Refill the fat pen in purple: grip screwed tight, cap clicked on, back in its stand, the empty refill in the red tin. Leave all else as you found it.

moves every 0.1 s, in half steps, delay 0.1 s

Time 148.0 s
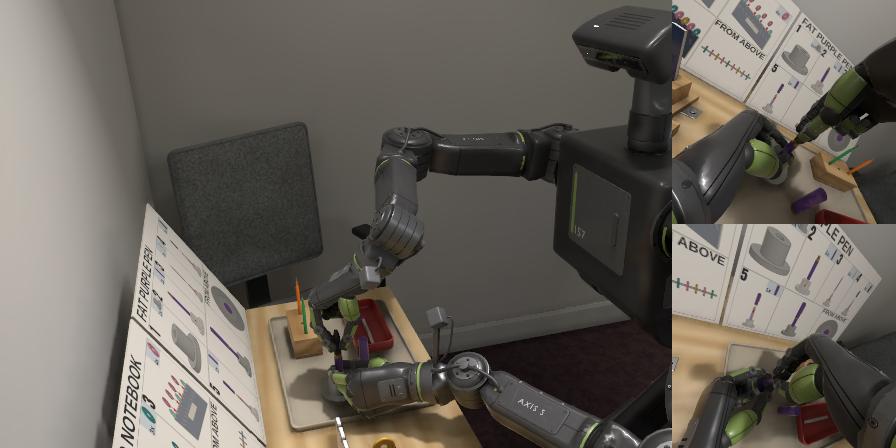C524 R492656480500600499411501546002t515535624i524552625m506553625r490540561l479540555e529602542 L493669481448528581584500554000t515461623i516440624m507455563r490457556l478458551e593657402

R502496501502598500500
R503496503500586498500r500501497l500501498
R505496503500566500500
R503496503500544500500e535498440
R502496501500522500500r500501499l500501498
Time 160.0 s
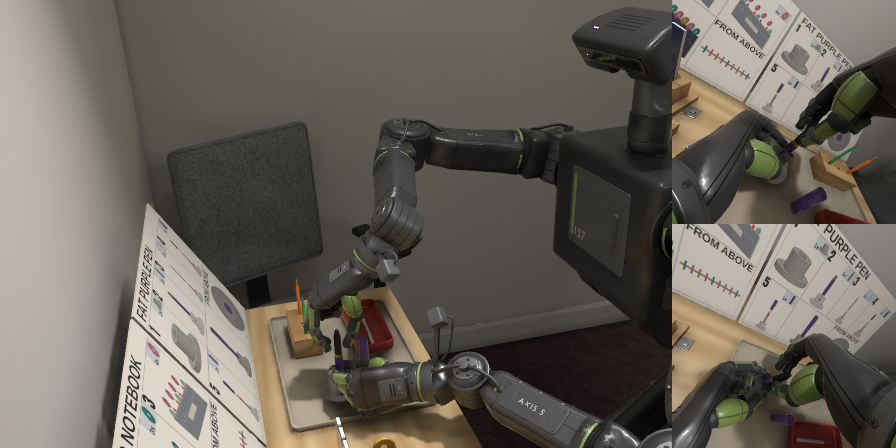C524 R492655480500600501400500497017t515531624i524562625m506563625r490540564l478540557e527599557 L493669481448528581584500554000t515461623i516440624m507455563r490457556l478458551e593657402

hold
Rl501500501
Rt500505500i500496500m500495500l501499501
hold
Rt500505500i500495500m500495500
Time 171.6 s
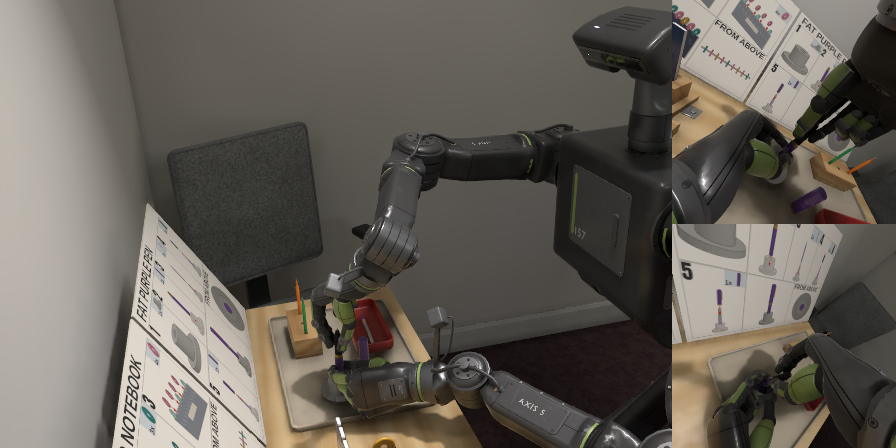C524 R492655480500600500414500550016t517531624i523561625m506564626r490540559l478540553e529600543 L493669481448528581584500554000t515460623i516439624m507455563r490457556l478458551e593657402

R502498501500398500500t498499500
R502498501500416500500m500499500r500500502l500500503
R502498501498442500500t500502500r500500502l500500502
R502498501498470499500r500500502l500500502
R500498502500490498500r500500502
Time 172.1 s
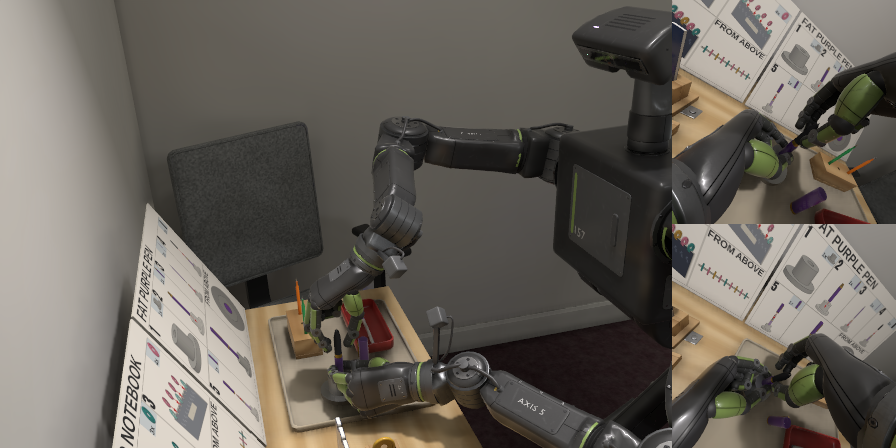C524 R492655480500600500401500488018t515530624i524563625m506563625r490540563l478539558e527599559 L493669481448528581584500554000t515460623i516439624m507455563r490457556l478458551e593657402

Rr500500502
Rt500501500i500498500m500498500
R502498501t500504500i500496500m500495500
Ri500496500m500495500
Rt500504500i500495500m500495500
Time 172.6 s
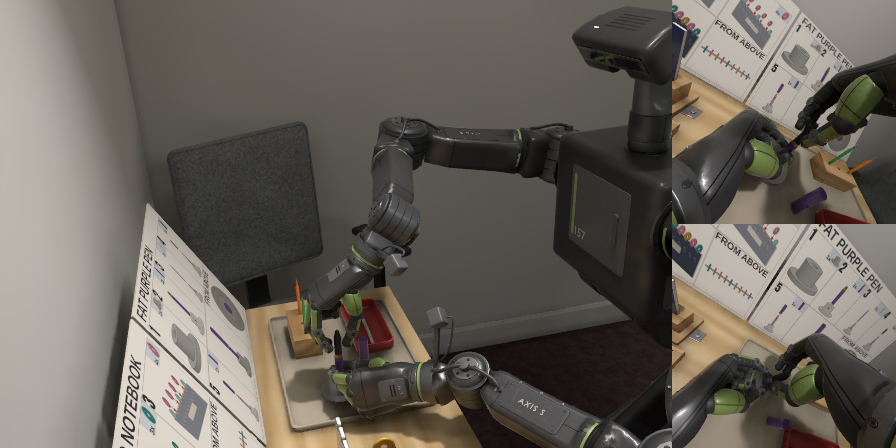C524 R492655480500600500401500487011t515533624i524560625m506559625r490540566l479539559e527599560 L493669481448528581584500554000t515460623i516439624m507455563r490457556l478458551e593657402

Rt500504500i500495500m500495500
Rt500499500i500495500m500495500
Ri500495500m500497500
Ri500495500m500500499
Rt500507498i499498499m500497498
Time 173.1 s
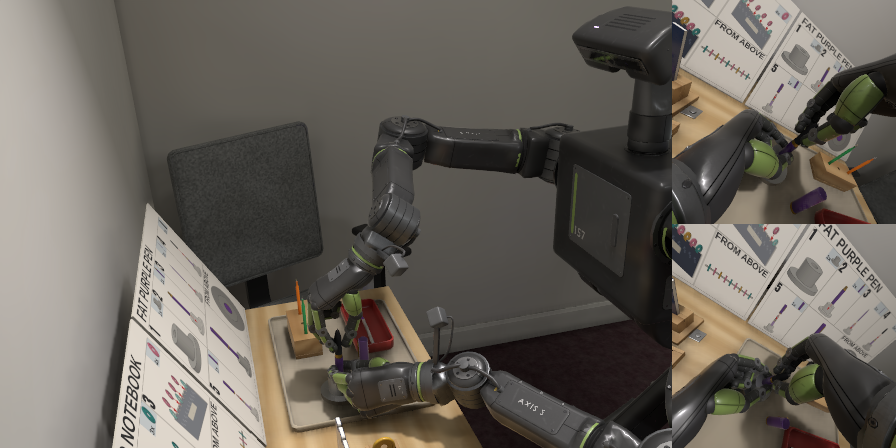C524 R492655480500600500401500487007t515533624i524553626m506555626r490540566l479539559e527599560 L493669481448528581584500554000t515460623i516439624m507455563r490457556l478458551e593657402

Rt501513496i498498498m500495497r500500498l501501498
Rt501513496r500500497
Rt501513496i499495498m499494497l501500497
Rt501515496i499493498m499492497r500500497l500500498
R502496501500512500500i499493497r500500497l500500498
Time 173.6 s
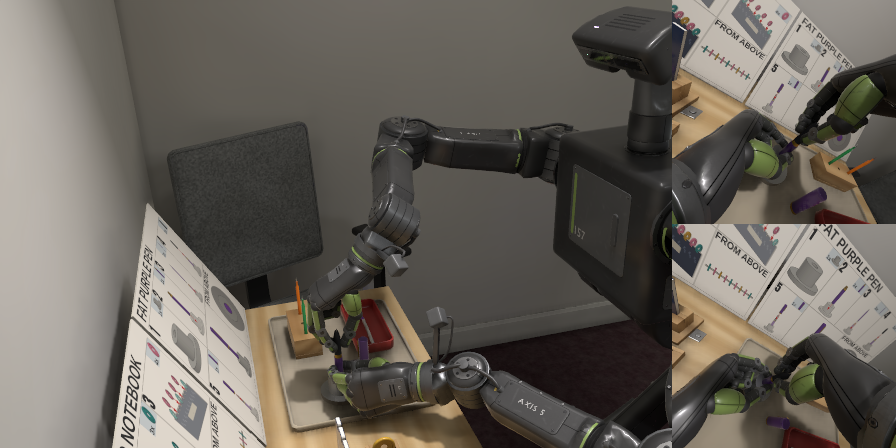C524 R492655480500600500401500487003t515537624i524554625m506555625r490540562l479539556e527599560 L493669481448528581584500554000t515460623i516439624m507455563r490457556l478458551e593657402

R500496502500526500500l500500498
R500498500500544500500t502514495m500492496r500500497l500501498
R500498500500562500500l500501498
R502498501500570500500t502516494i498494498m499490495r500501497l500501498
R502498501500572500500t503518493i498493498m499489494l500501498
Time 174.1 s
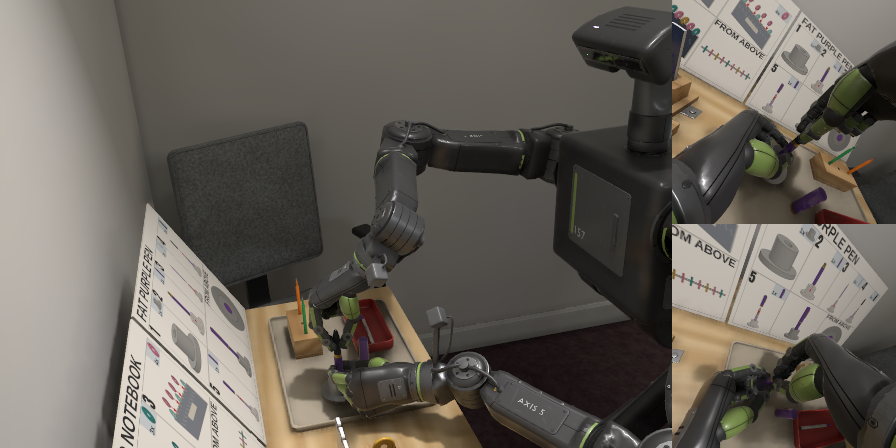C524 R492655480501600500405501531002t514537624i524552624m507555626r490540559l479541553e528599549 L493669481448528581584500554000t515460623i516439624m507455563r490457556l478458551e593657402

R502498501500562502500t504519493m499488494l500501498
R502498501500546502500t505513495i499496498m499490495r499501499
R503498503500528500500
Rt507514495m499488494r499501499
Rt507516495i498495498m500488494r500501499l500500499
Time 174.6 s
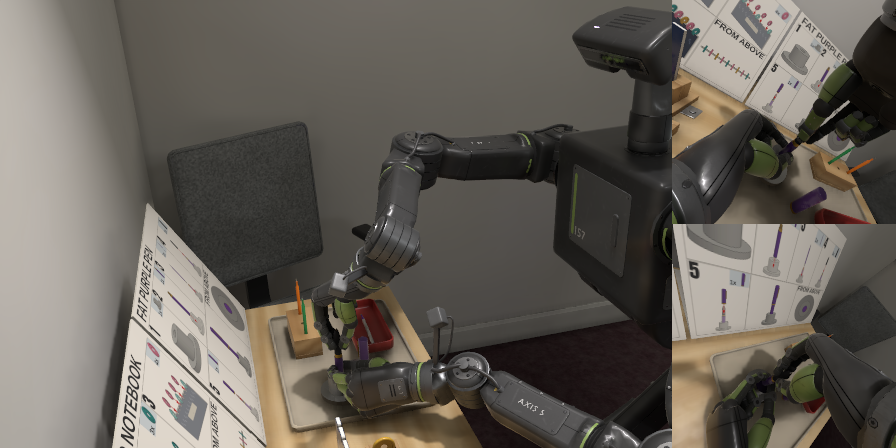C524 R492655480500600500423500563001t512538623i524552624m506556626r490541557l478542551e530601539 L493669481449528581584500554000t515460623i516439624m507455563r490457556l478458551e593657402

R500496502500500500500t508518493i498494497m500487493r500502499
Rt508519492i498493497m499486492
Rt508517493m499487493
Rt503508498i499497499m499494497r500499500
Rt499500500i499500500m499500500
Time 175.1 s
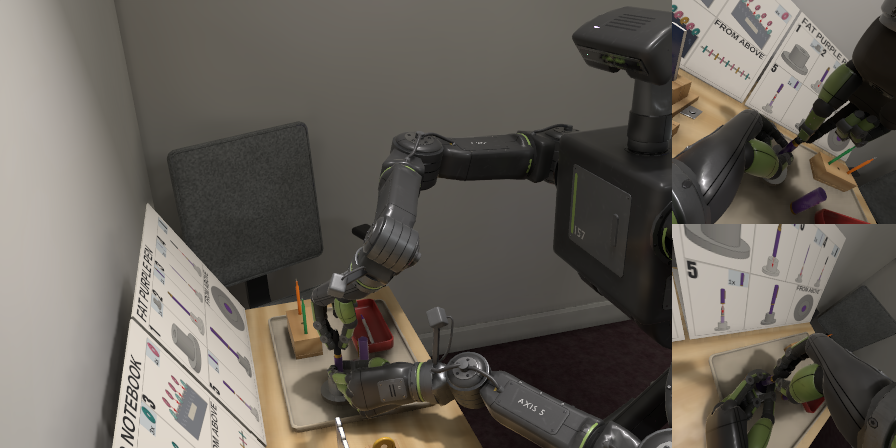C524 R492655480500600500423500563001t512538623i524552624m507556626r490543556l478542551e531601538 L493669481449528581584500554000t515460623i516439624m507455563r490457556l478458551e593657402

Rt500497500i500502500m499503500
Rt501496500i500505500m500504500
Rt502491500i501511500m500510499r500499503l500500502
Rt503491500i500512500r500499504l500499503
Rt502495501i500508501m500505500r500499508l501498506
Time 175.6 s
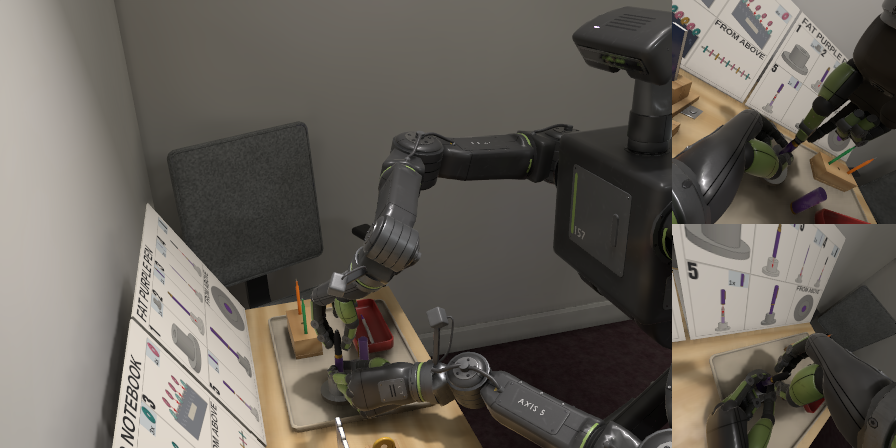C524 R492655480500600500423500563019t513529624i525562624m507565625r490541558l478541552e531601538 L493669481448528581584500554000t515460623i516439624m507455563r490457556l478458551e593657402

Rt502498501i499504501m500502500r500499506l501499503
R500492502500494500500t501499501i499502501l501498503
R500482502500488500500r500500502l501499503
R503468503500478500500i500501500r500500502
R503458503500470500500l500500502
